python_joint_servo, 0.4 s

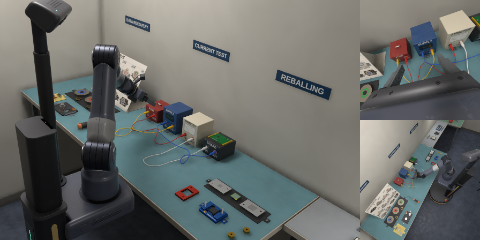R joints -48 33 89 -64 38 -88, 525 338 211, 76 3 -64, 4 -100 0, 90. Torso joints 529. Base. Camera -516 -1078 1018, 59 66 -46, 76 -64 6
arm.servo_j([-0.842, 0.568, 1.552, -1.114, 0.659, -1.534])
arm.gripper.move(0.090)
torso.move(0.529)
base.move(0.000, 0.000, 0.000)

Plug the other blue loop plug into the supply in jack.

finish()
